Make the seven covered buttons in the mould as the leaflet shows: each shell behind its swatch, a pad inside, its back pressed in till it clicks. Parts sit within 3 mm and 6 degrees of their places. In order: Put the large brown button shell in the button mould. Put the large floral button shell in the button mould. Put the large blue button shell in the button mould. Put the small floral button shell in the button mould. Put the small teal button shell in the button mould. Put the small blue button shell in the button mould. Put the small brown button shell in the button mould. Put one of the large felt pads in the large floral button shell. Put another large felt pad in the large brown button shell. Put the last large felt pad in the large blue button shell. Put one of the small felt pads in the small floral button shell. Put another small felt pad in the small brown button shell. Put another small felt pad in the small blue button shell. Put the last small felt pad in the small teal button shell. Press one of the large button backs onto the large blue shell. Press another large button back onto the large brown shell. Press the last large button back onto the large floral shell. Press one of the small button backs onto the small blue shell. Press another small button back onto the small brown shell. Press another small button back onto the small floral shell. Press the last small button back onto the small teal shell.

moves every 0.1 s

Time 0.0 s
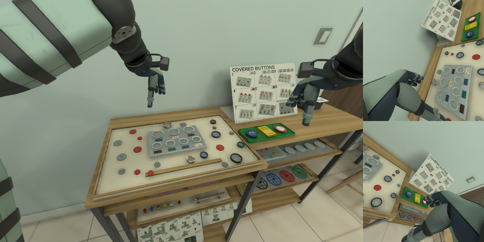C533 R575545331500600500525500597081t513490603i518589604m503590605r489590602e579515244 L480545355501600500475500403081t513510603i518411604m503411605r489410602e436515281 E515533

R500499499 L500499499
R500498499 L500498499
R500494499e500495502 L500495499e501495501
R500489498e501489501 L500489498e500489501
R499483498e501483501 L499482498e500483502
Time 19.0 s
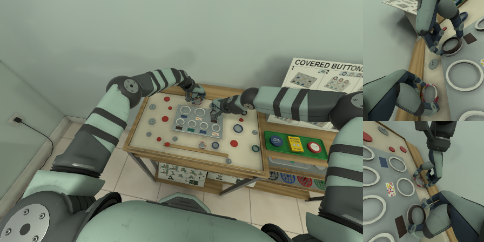C557 R541644356500600500475500597030t513509605i512566605m505538553r491536547e589557290 L521649382500600500409500458029t513490605i513434606m505463562r492466555e461571319 E510557

R500496499t500494500i500509500m500499504r500499504 L499498498t500497500i500505500
R500493499t500496500m500500505 L499495498t500496500i500506500
R500490498t500499500i500504500m500500505r500499504 L499491497t500497499i500504499
R507488494m500500505r500499505 L499486493500498500500t500492499i501507498m500500498r500500499
R516489487t500501500i500499500m500499504 L499482486500495500500t500488499i501511498m500500497r500500497
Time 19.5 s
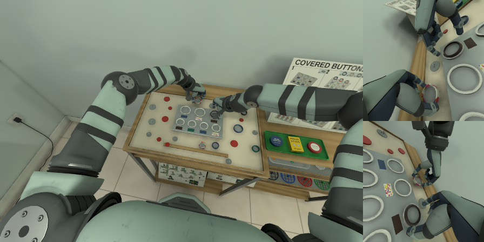C557 R544640355500600500475500597038t512505605i512574605m505537560r492534553e591554289 L521645380500600500410500457027t513489604i513437605m505463561r492466554e460568319 E510557

R529493478m500499503r500499504 L501482476500492500500
R540499470r500500502 L501484468500489500500t501487498i501512498m500500497e479478499
R545504466m500500501 L502489464500487500500r500500498e481482498
R543508467 L502495465500488500500m500500497r500500498e487488498
R534511474499500500500 L501503473500491500500
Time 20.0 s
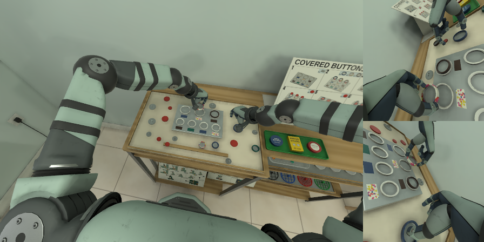C557 R564641340500600501475499597037t512505605i512573605m505536562r492534556e608553274 L522639365500600501420500440026t513488604i513437605m505463557r492466551e449556319 E510557

R523511483 L500508482499494500500m500500497r500500498
R510507492 L499507491499496500500
hold
R499499499500500500500 Lt500489499m500499498r500499498
hold
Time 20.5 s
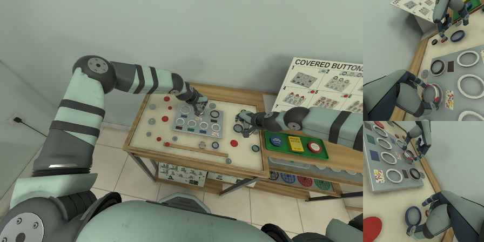C557 R568644337500600500475500597037t512505605i512573605m505536562r492534556e612555269 L522642361500600500423500436026t513488604i513437605m505463553r492465548e449556319 E510557

R499500499
R499504499 L500502500
R500508500 L500505501t501488499r500499499
R500508501 L500506501
R499507500 L499504500
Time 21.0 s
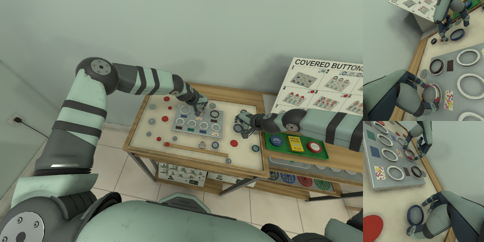C557 R568647338500600500475500597037t512505605i512573605m505536562r492534556e612556270 L523644362500600500423500436026t513489605i513438605m505462553r492464547e450558319 E510557

L499502499
hold
R499499499
hold
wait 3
L499499500
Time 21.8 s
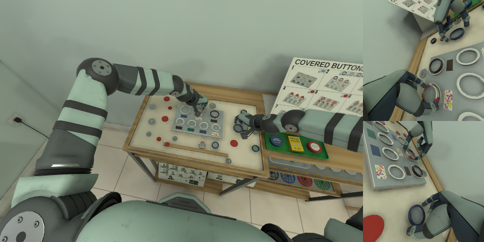C557 R568648338500600500475500597037t512505605i512573605m505536562r492534556e612557270 L523644362500600500423500436026t513489605i513438605m505462553r492464547e450558319 E510557

hold
hold
hold
R499500499t500503500i500497500 L499500498t500494499i500506499
Rt500504500i500495500 L498501498t500499500i500501500
R499500499t500504500 Lt500501500i500499500
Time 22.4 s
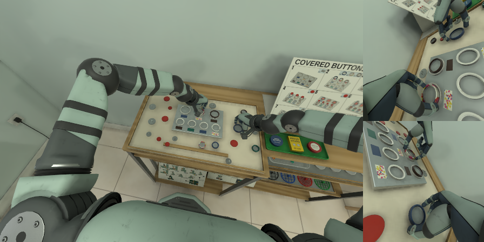C557 R568648338500600500475500597032t513508605i512570605m505536562r492534556e612557270 L523644362500600500423500436028t513490605i512437605m505462553r492464547e450558319 E510557

Rt500504500i500495500
Rt500504500i500495500 L499499499t500501500i500499500
Rt500504500i500495500 Lt500501500i500499500
Rt500504500i500495500 L499498499t500505500i500495500
Rt500502500i500497500 L499497499t500506500i501490500m500501504r500501504
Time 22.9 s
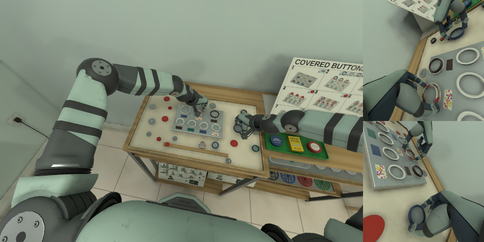C557 R568648338500600500475500597027t513511605i512565606m505536562r492534556e612557270 L523644362500600500423500436033t513493605i512433605m505462553r492464547e450558319 E510557

R499495499t500506499i501493499m500500498r500500498 L499493499t500504500i500492500m500502506
R498491500t501511499i502489498m500500497 L498490499t500501500i500496500m500501507r500501504
R491487502r500500497 L494490498t500499500m500500505r500501505
R483485505t501513498i501488498m500500497e492495509 L488492496m500499504
R471485511m500500497r500500498 L478493494r500501504
